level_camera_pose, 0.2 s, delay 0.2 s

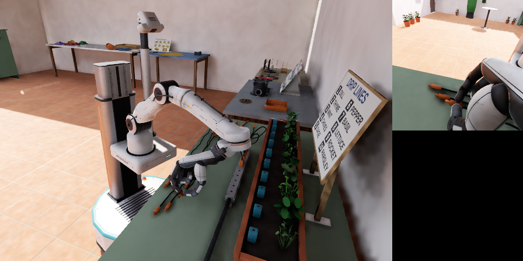R -33 580 670, -26 88 -40, -89 -6 45, 0, tips 25 52 155, 26 78 157, 9 64 89, -15 61 79, -31 59 72. Base. Camera 1420, 1 43 90, 100 -3 0
R492645418474588460411494545000t500500500i500500500m500500500r500500500l500500500 B500500500

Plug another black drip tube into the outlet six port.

R492651418t501506498i501495498r500501500l501500500
